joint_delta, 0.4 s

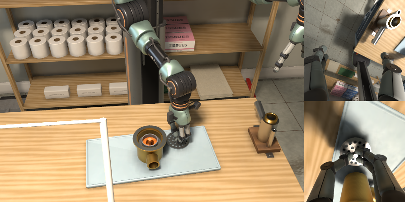R joints 22 -2 55 -2 -76 -1, 519 -224 29, 0 0 -100, 100 3 0, 4, tips 0 -12 145, 12 9 147, -12 11 146. L joints 35 -6 72 -5 -107 92, 590 194 241, 0 0 -100, 0 -100 0, 126, tips 0 75 145, 12 -74 147, -12 -74 147. Torso joints 945. Camera 1123 -680 861, -65 38 -66, 51 86 -1

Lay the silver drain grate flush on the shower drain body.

R481499567499454499496t500508498i500496499m500495498 L498500504500498500500
